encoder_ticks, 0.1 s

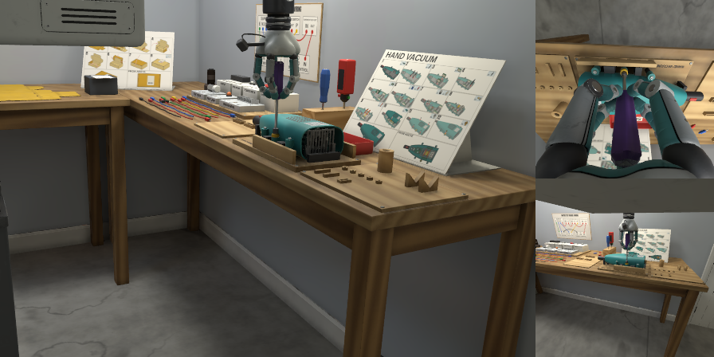R joints -27 46 91 0 40 -12, 598 269 1015, 5 2 -100, 77 63 5, 19, tips 0 -19 145, 19 -6 146, 11 14 145, -10 13 145, -16 -5 145. Torso joints 856. Base. Camera -69 -916 1179, 46 84 -27, 88 -47 4
1745,2575,3083,2043,2498,1908,19,0,-19,145,19,-6,146,11,14,145,-10,13,145,-16,-5,145,856,0,0,2048

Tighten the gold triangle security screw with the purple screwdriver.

1739,2577,3079,2021,2506,2209,4,2,1,133,-12,-6,126,4,-1,136,-3,2,138,5,-4,132,856,0,0,2048
